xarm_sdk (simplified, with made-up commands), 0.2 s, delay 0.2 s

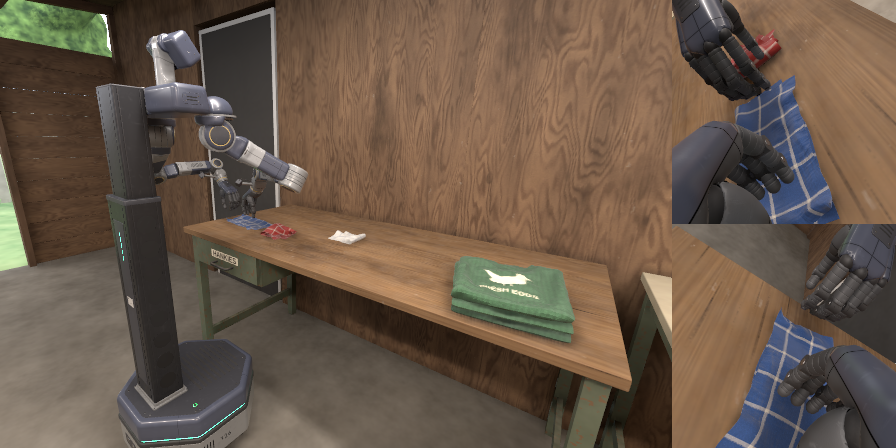R 406 77 874, 0 0 -100, 18 98 0, 63, tips 15 8 124, 21 86 126, 4 86 126, -12 85 122, -27 88 109. L 424 283 875, 0 0 -100, -3 100 0, 38, tips 15 -20 124, 21 -73 125, 4 -73 125, -12 -74 122, -27 -76 110. Base. Camera -526 -1191 1243, 76 59 -26, 62 -78 2
right.set_servo_cartesian([405.8, 76.7, 874.4, -179.9, -0.2, 169.4])
right.set_gripper_position(556)
right.move_thumb(15.0, 7.7, 124.4)
right.move_index(20.9, 85.5, 125.5)
right.move_middle(4.1, 85.6, 125.7)
right.move_ring(-12.5, 85.4, 121.7)
right.move_little(-27.5, 87.6, 109.4)
left.set_servo_cartesian([423.8, 283.3, 874.6, -179.9, -0.2, -178.1])
left.set_gripper_position(337)
left.move_thumb(15.0, -20.2, 124.3)
left.move_index(21.0, -73.5, 125.1)
left.move_middle(4.1, -73.2, 125.1)
left.move_ring(-12.3, -74.1, 121.6)
left.move_little(-27.5, -75.9, 109.6)
base.move(0.0, 0.0, 0.0)

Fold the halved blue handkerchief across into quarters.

right.set_servo_cartesian([418.0, 94.7, 874.2, -180.2, 0.0, 171.0])
right.set_gripper_position(503)
right.move_thumb(15.0, 11.7, 124.4)
right.move_index(20.9, 83.5, 125.5)
right.move_middle(4.1, 83.6, 125.7)
right.move_ring(-12.5, 84.4, 121.7)
right.move_little(-27.5, 86.6, 109.4)
left.set_servo_cartesian([419.3, 309.1, 891.0, -180.0, -0.1, -163.6])
left.set_gripper_position(326)
left.move_thumb(15.0, -21.3, 124.2)
left.move_index(21.0, -72.5, 125.1)
left.move_middle(4.1, -72.6, 125.1)
left.move_ring(-12.3, -73.1, 121.6)
left.move_little(-27.4, -75.2, 109.6)
base.move(-0.1, 0.0, 0.0)
